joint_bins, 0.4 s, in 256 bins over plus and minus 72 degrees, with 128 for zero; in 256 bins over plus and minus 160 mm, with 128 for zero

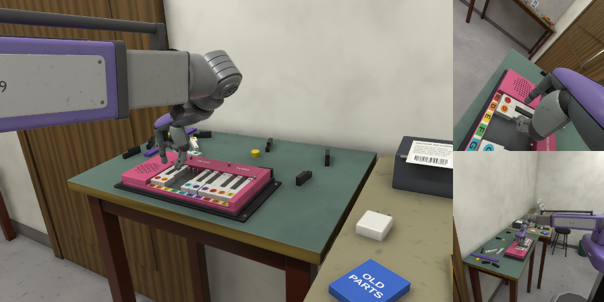R joints 17 81 92 44 -87 -97, 603 -26 921, -1 12 -99, 23 96 12, 10, tips 15 27 122, 16 67 123, 7 36 86, -9 31 77, -18 32 69. Torso joints 694. Base. Camera 31 -453 1214, 83 42 -37, 43 -90 -7

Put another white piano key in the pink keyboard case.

120 131 106 122 169 175 32 128 128 128 128 128 128 128 128 128 128 128 128 128 128 129 128 128 128 128
